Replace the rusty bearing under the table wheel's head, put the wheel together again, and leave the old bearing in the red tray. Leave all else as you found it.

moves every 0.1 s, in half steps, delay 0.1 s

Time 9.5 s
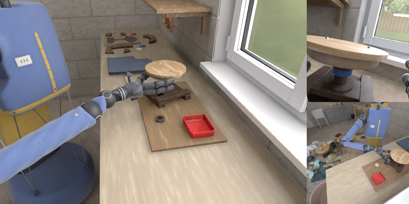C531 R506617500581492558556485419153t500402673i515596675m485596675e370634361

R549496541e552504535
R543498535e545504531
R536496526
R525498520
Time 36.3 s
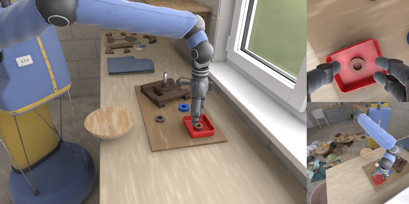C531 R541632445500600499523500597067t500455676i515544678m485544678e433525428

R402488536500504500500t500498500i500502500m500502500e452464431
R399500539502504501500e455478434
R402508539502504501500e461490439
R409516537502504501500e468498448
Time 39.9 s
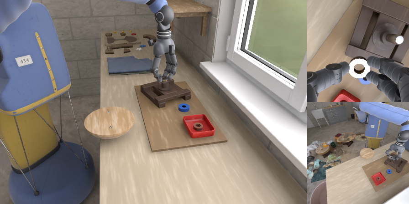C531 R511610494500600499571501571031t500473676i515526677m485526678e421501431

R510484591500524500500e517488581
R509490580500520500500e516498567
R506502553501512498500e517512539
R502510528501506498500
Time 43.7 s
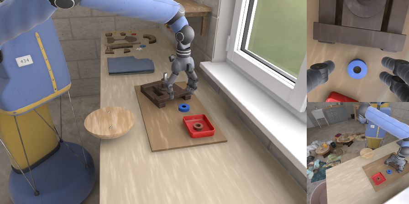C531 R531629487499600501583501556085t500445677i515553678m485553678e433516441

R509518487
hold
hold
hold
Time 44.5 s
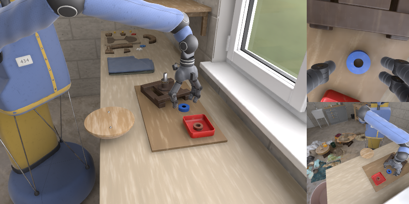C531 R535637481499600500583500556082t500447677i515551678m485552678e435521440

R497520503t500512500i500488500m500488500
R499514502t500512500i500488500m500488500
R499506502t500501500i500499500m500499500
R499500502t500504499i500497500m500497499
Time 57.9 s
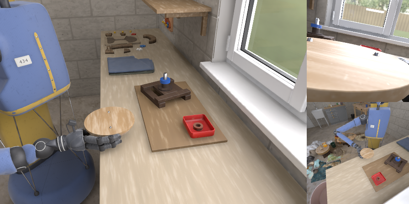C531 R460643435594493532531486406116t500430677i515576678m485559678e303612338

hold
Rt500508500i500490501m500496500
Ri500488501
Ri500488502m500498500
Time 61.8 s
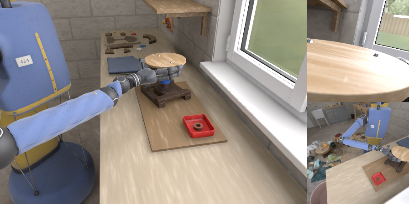C531 R519607510581492558556485419111t500431676i515576677m485552678e394604365

hold
hold
R500494503
R500496503
R500498503
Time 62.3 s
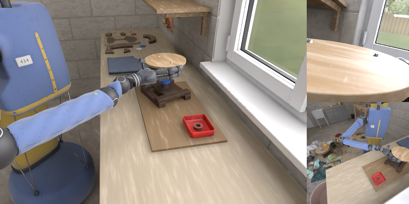C531 R519607510581492558556485419111t500431676i515576677m485552678e395604365

R502500504
R502500504
R500502503
R497504503
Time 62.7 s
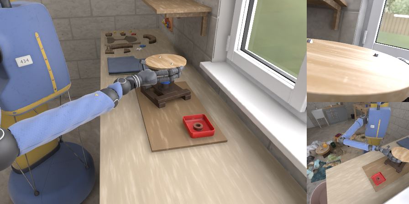C531 R520608510581492558556485419111t500431676i515576677m485552678e395605365

R497504503
R500504503e498502499
R500504503e500502500
R499504504e500506503
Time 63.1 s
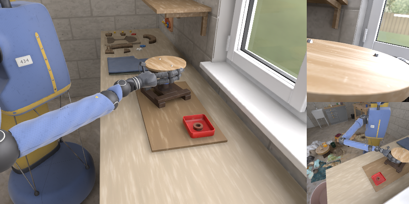C531 R519611510581492558556485419111t500431676i515576677m485552678e394606365

R497502503e497506500
R499502502e499506502
R500504503e500508503
R500504503e499506502
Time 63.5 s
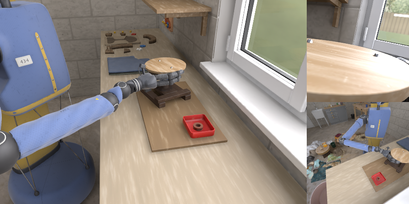C531 R519613510581492558556485419111t500431676i515576677m485552678e394608366

R499504504e500506503
R499504504e500502500
R499506504e500502500
R500504503
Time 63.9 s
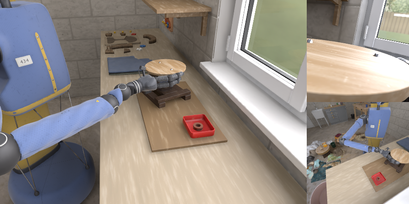C531 R519616510581492558556485419111t500431676i515576677m485552678e394609366

R500504503
R497500503
R500492503
R500492503
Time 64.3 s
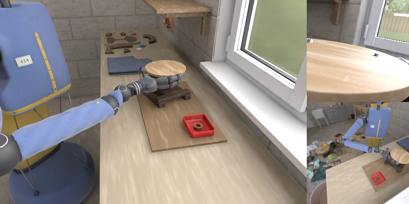C531 R519617510581492558556486419111t500431676i515576677m485552678e394610366

hold
hold
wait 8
R497494503503500503500t500507501i500490502
R497500503500500500500t500503501i500496501
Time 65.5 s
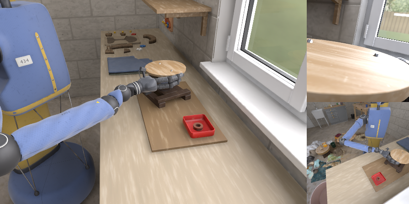C531 R519617510581492558556486419111t500431676i515576677m485552678e394610366

R499502502t500499500i500501500
R500502503t500498500i500502500m500502500
Rt500497500i500503500m500504500
R497502500t500496500i500503500m500505500
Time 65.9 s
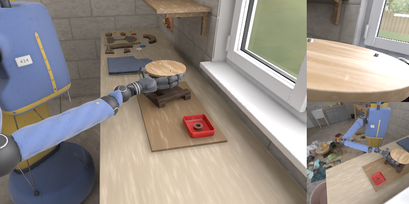C531 R519617510581492558556486419113t500430676i515578677m485552678e394611366

R488500495t500490500i500508500m500519500
R478500489t500483499i500515498m500525500
R466500478t500480498i500521493m500533498e467494474
R453498469t500476493i500524487m500533493e454492465
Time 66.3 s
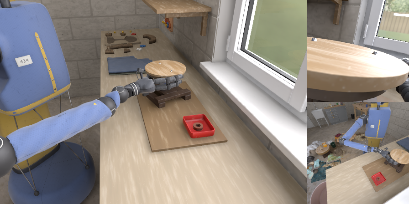C531 R517617509582492557556486418136t500420677i515588677m485569679e391611365

R441496461t500477488i500525485m500531486e441494459
R435498459t500475483m500529483e432498456
R436500457t500482486e429496456
R436500457e428492458
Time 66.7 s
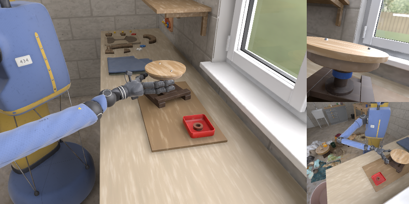C531 R505617500582492557556486418153t500391666i515616662m485607668e380610356

R435498459t500497496
R435498459
R436498457e420492464
R439498457e421484465
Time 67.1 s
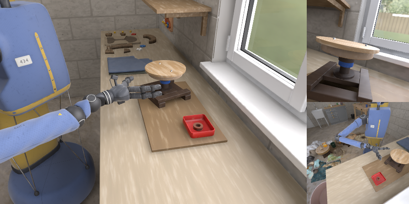C531 R489617489582493557556486418153t500382657i515619660m485618660e364609348

R448498465
R460498476
R478498489
hold
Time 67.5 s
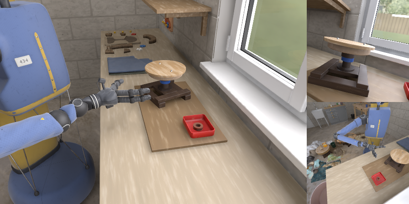C531 R479617482582492557556486418153t500381656i515619660m485619660e350607342

hold
hold
hold
R499498502
hold
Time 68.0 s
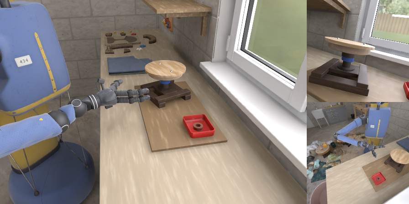C531 R479617482582492557556486418153t500381656i515619660m485619660e348607342

hold
R500498503
hold
hold
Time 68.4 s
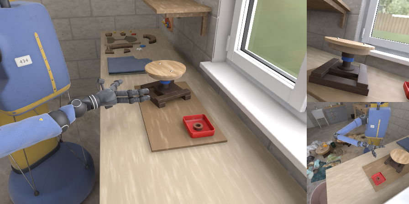C531 R479617481581492557556486418153t500381656i515619660m485619660e348607342

hold
hold
hold
hold
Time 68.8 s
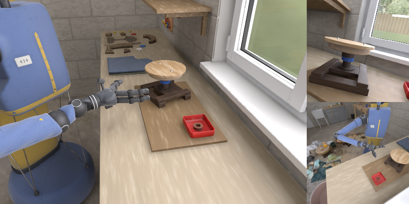C531 R479617481581492557556486418153t500381656i515619660m485619660e348607342

done
